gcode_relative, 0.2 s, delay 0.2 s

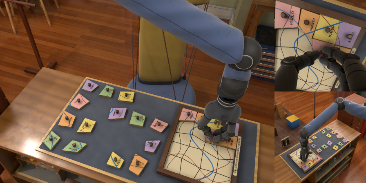R 812 88 851, 0 0 -100, 16 99 0, 1, tips 0 -13 176, 15 14 178, -15 8 175. Base. Camera 1330 -193 1646, -68 1 -74, 1 100 0

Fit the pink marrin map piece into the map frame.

G91 G1 X0.0 Y0.0 Z0.0 A0.0 B0.0 C0.0 S7.9
M100 (thumb) 0.0 -4.6 0.1
M100 (index) 0.0 5.6 0.2
M100 (middle) 0.0 2.8 0.0
